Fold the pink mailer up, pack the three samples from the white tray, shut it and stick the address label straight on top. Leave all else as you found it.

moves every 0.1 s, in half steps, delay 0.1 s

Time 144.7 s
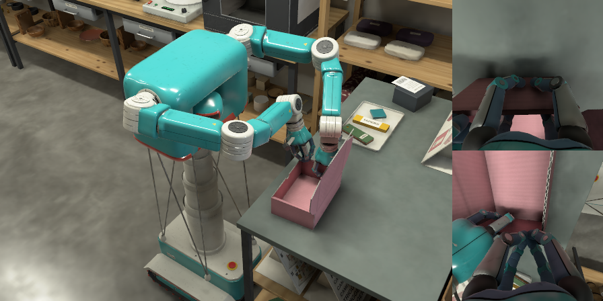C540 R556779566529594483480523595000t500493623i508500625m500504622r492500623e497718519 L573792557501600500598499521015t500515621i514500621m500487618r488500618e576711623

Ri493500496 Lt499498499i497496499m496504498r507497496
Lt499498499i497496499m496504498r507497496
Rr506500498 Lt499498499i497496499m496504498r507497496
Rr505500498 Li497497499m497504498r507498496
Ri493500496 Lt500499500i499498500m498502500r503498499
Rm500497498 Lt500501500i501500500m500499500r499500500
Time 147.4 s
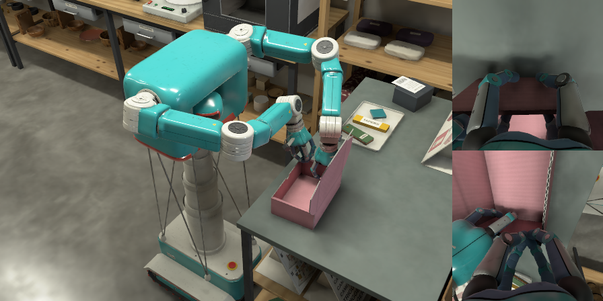C540 R556779566530594483480523595000t500493623i509500623m500504621r491500621e497718518 L572792557500600501598499521039t500527623i527500623m500474623r473500623e576711623

hold
Rm500500499
hold
R497524500
R497526500t500504498m500500501
R497528500m500500501
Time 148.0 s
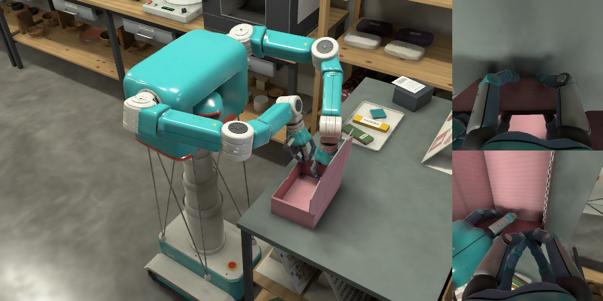C540 R556780566530594483480523595000t500494623i509500623m500504619r491500620e497718519 L572792558500600501598499521039t500527623i527500623m500474623r473500623e576711624

R496532498
R496534498i496500498 L500500500
hold
Rm500501501
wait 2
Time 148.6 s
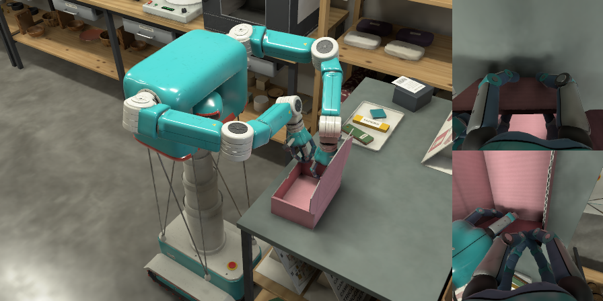C540 R556780566530594483480523595000t500494623i509500623m500504619r491500619e497718519 L572792558501600500598499521039t500527623i527500623m500474623r473500623e576711624

R496520498m500502501r501500501
R496508498t500497500i504500500m500510504r494500504
R496496501t500485500i517500501m500523504r482500504
R497480500t500480500i524500501m500530504r475500504
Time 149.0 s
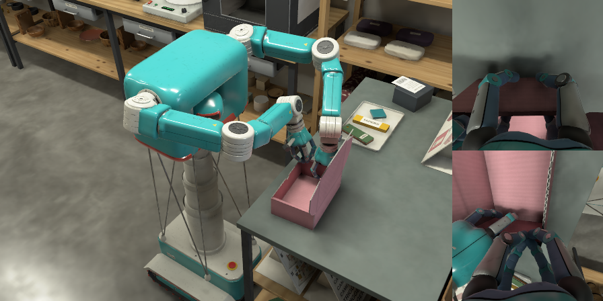C540 R556779566528594483480523595005t500489623i513500623m500508620r487500621e497718518 L573792557500600501598500521039t500527623i527500623m500474623r473500623e576711624

R496464498t500482500i520500500m500529503
R493456493i511500499m500520501r489500500
R484460471m500506500r497500500
R473468446i501500500m500499500r501500500
